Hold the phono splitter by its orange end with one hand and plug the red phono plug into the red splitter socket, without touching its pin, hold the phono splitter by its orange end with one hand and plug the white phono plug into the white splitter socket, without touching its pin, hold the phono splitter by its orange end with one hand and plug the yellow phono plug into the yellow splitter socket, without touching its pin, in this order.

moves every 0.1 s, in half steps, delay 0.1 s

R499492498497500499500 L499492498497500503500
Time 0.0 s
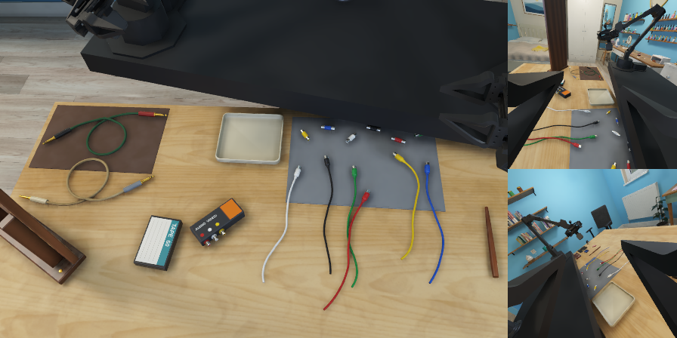C557 R441627418583509445444518419066 L562635364403508524525508597066

R500496496498498501500 L499494498494500502500
R503500492502494504500 L497496497489504500500
R510510483508478514500 L493504499474510500500
R521520467515460526500 L488512497452518501496
R533538449521440545500 L483522496428530505500
R542556434520422563500 L479530496409542506497
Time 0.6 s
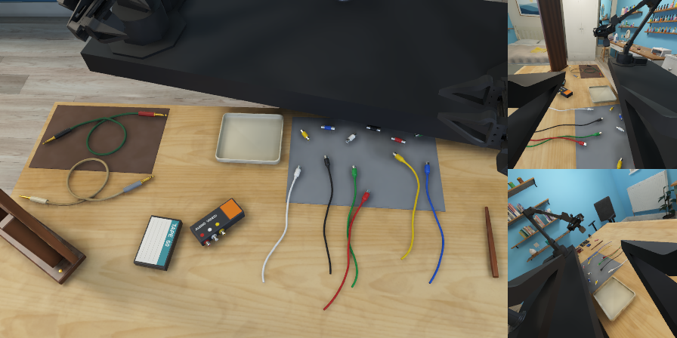C557 R442629416587516453450520415066 L562637365404511527529519594062

R548568423512412580500 L477536497398552511500
R549574416504410590500 L475540498393560513500
R547574411493416596500 L475542498392564518500
R542572406483424598500 L474542496394570521495
R538570401474432598500 L475542493397574524500
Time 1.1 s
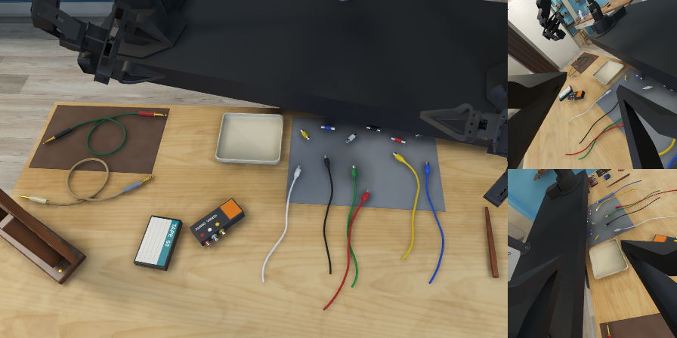C557 R452645401572569510499516401066 L557646365418532547552577538054

R539570398469438596500 L475542493398578526500
R540568396465444596500 L477542492401582529500
R542564395459450593500 L476542491405588532495
R543560392454454591500 L476542491409592532500
R546556389449458589500 L476540489415596534500
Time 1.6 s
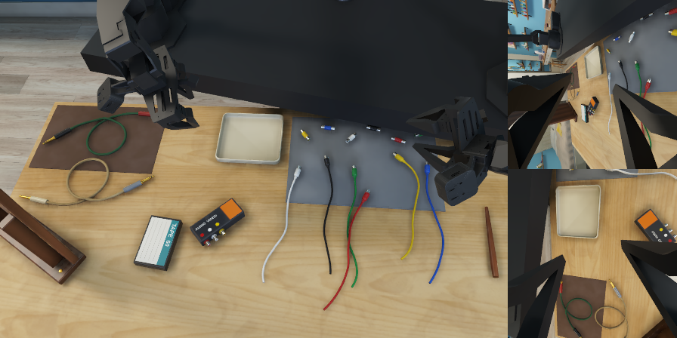C557 R459660385514598514530509405066 L554655364438553557535584460049

R548552388446460586500 L476540489419600535500
R548550388442462583500 L475538487422604536495
R548550394442466577500 L473538488427608533500
R548548403444468567500 L473538488432610534500
R541546422452474551500 L473538488437614531500
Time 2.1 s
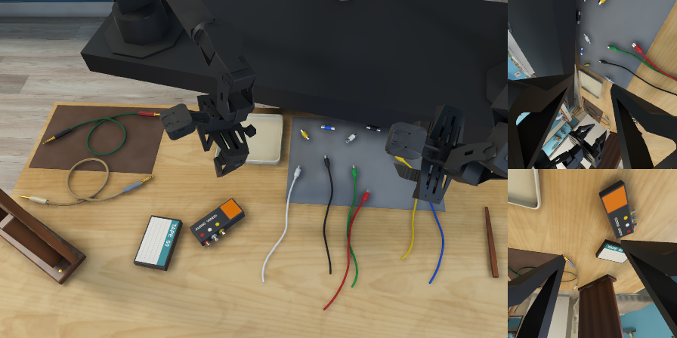C557 R467674365456587478551504414066 L550665363464574556470548418044

R529540442465480535500 L472538486442616531495
R518530460477488518500 L471536484446618527500
R509516475486494508500 L470536485450622526500
R504502483 L470536487455624521500
R506490489494498501500 L470536487460626519495
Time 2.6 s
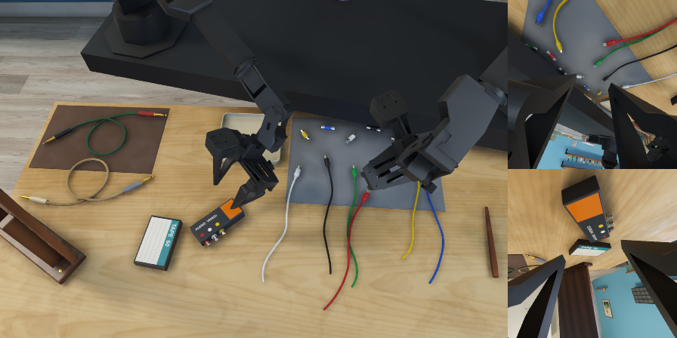C557 R472686356441567456561501421066 L546674361489589543408508461039

L472536486465620515500
L476538484470612511500
L481542486476590506500
L485546491484564503500
L490540496492536501500
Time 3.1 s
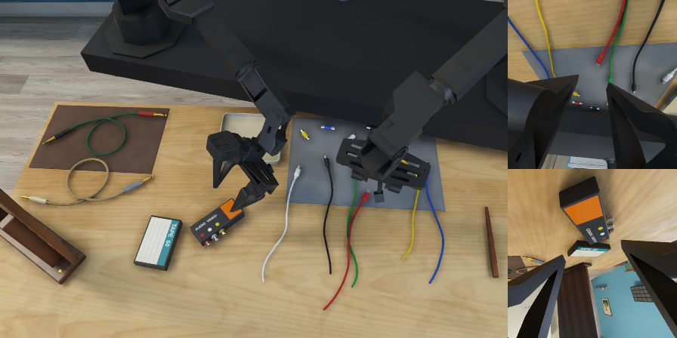C557 R472687355440566455561501421066 L543684360509597523409499541034

L491526495494518502500
L491512495
hold
hold
hold
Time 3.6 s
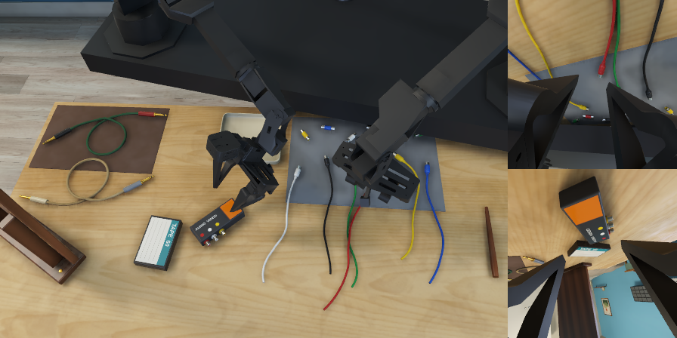C557 R472687355440566455561501421066 L542690359513597518417501555034

R506484493
R506490493496498500500 L494500502499498503500
R504502494496496502500 L493510505499496503491
R507526495495492504500 L491530515497492503500
R508546494492488508500 L491550524497488503494
R508560494493486509500 L488562529497488503500
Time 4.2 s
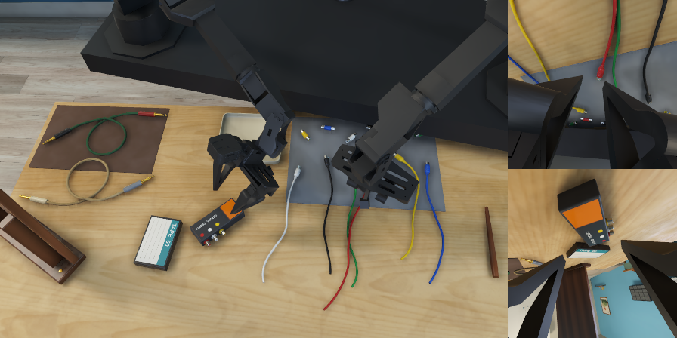C557 R472690355440565453562501422066 L542693360512598518415501553021

R507560491495486509500 L490564528498488505500
R502546484495490504500 L492554521
R496528480 L495542513
R495512478 L497526508
L498514505
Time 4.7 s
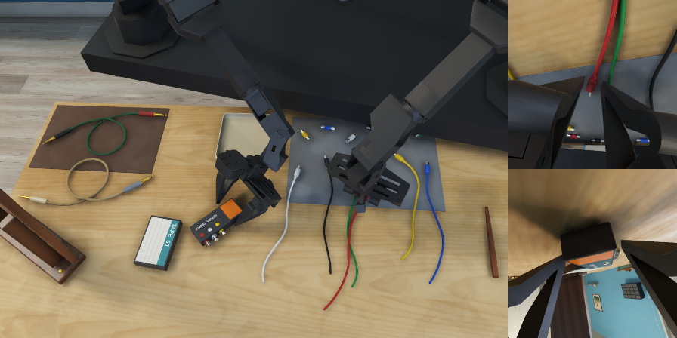C557 R472702354440562449567504426066 L541705364509598517412500548020

hold
hold
R505484487
R505484487494500496460 L496498502498500501480
R505484487494500496460
R505482487494500496460 L496498502
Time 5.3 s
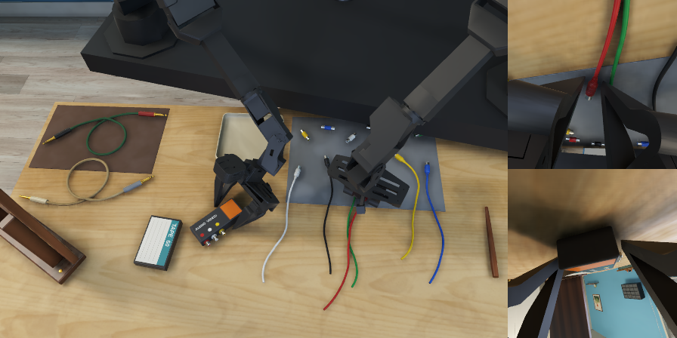C557 R471703353440562449567504426064 L541706364509598517412499547014

R504482490495500498490
R504482490495500498490
R504482490495500498490
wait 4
L496496500498500501510
L493492499499500503507
L487480499498500505500
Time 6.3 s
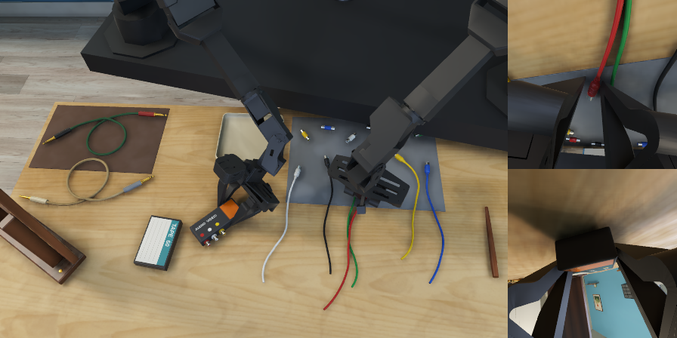C557 R471703353440562448567503426043 L541706364509598517412500547019

L484468498495498509500
L485466500
L486470502
L491484504498500505500
L498500505499502503500
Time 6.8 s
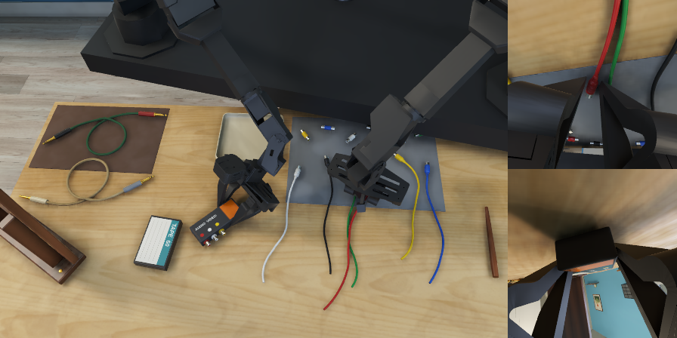C557 R471703353440561448567503426043 L541706365508598516411500546017

L497500503501502502500
L499500503
hold
R504484490 L496498502500500500483
hold
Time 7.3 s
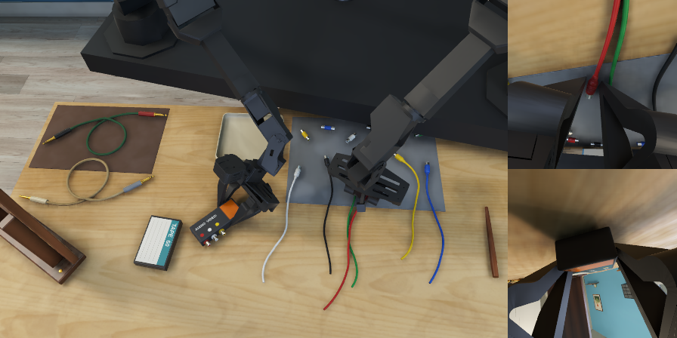C557 R471703353440561448567503426043 L541706365508598517412499547016

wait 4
R504468490 L492478497497500503500
R505452487495498498500 L488460492496498506500
R506434489496494500500 L482436493495492509500
R508418492496488502500 L473412492494482511500
R506404499501476506500 L452392490491456519500
R508402508505462511500 L433382490488430529500
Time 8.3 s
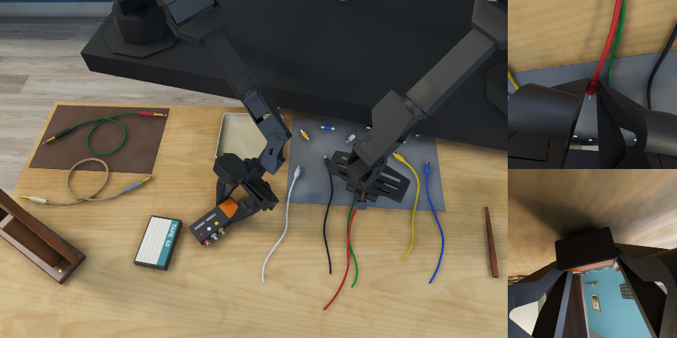C557 R471702353440561448569506428043 L540703365507598516410499544010

R509408520510450518500 L409370487489404540500
R508416529511444521500 L394362486493388549500
R508420534512440523500 L387364490502380551500
R505422537511440521500 L387372494513378551500
R505422537510440519500 L389398495525380548500
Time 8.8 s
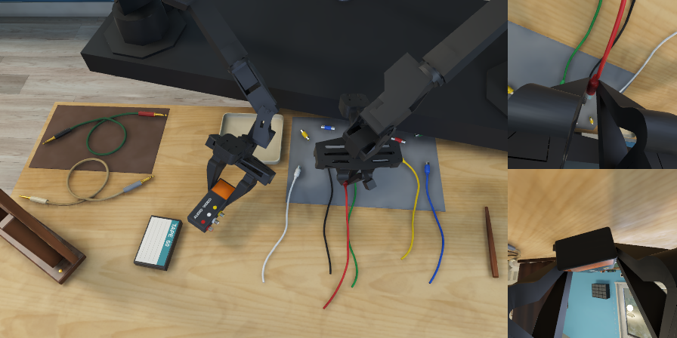C557 R470691360451560437587526458043 L524682363476597506407479469010

R503424538510440519500 L388422493533382547500
R501426539508440518500 L388438493541384545500
R499430539508440518500 L388448491547386545500
R499432538505442517500 L390460493554392544500
R499436538505444517500 L393464494555400542500
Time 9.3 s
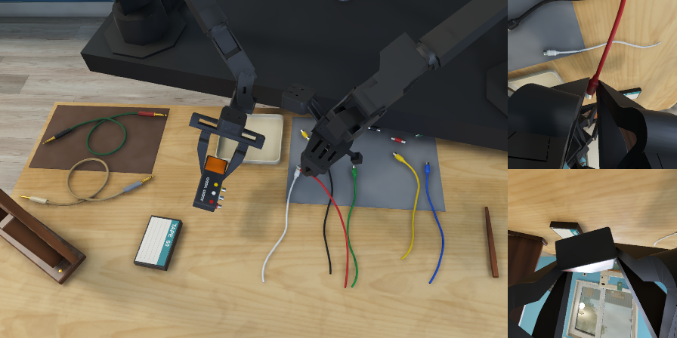C557 R468683368467561428591542494043 L507673362451587498463478410010

R499438533504450514500 L404464493546420537500
R500444526502458510500 L418468496535442531500
R500450515498470505500 L440472497519466520500
R499458507496480502500 L461476499
R500466500496490500500 L476476499503494507500
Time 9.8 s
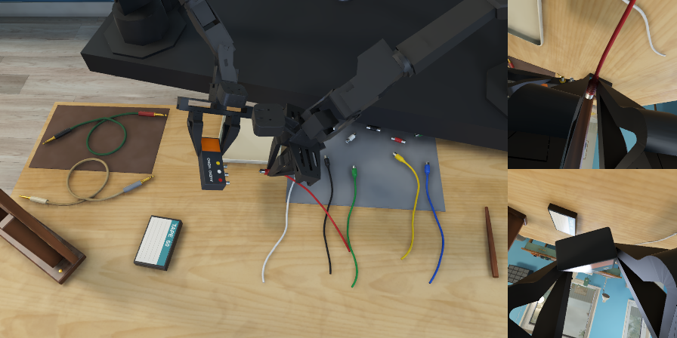C557 R468677375485563424582551526043 L491670361437577493520507402010

R501470497
hold
hold
R502474495 L488490503500498504500
R502478495496500495500 L487502510502496506500
L478524525505492507500
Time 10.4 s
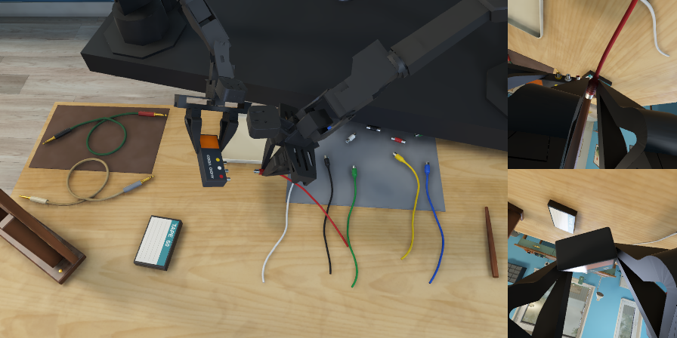C557 R468676376487563423580553530043 L489670361436576492522509403010

L469540539508488509500
L460552543508488509500
L452548540507492510500
L453532522503496507500
L454510504501498506500
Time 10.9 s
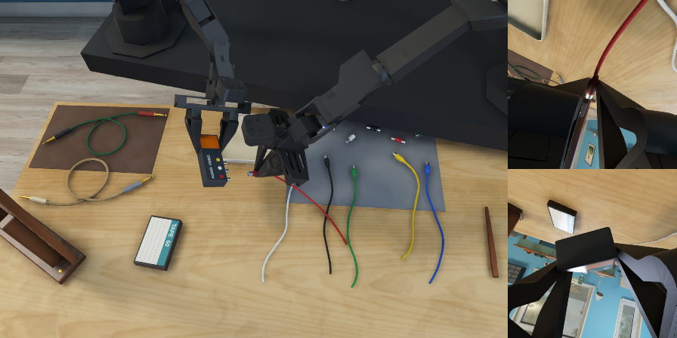C557 R468676376487563423580552530043 L484681367435575492529515405010

L463492494
L471482493
hold
hold
hold
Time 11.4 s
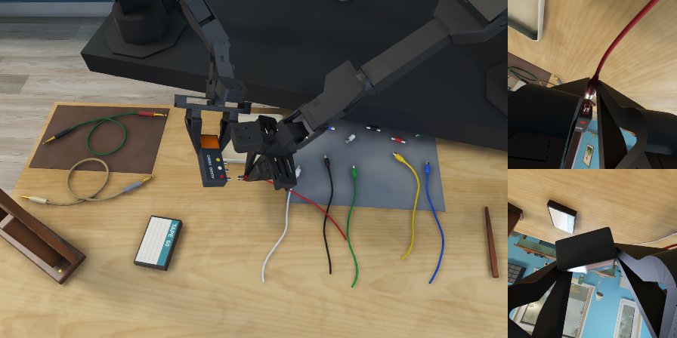C557 R468676376487563423580552530043 L479685367434575492529516406010

hold
L489478494
L491478489
L487476486
L486474482
L484474483499498503500
L484474487
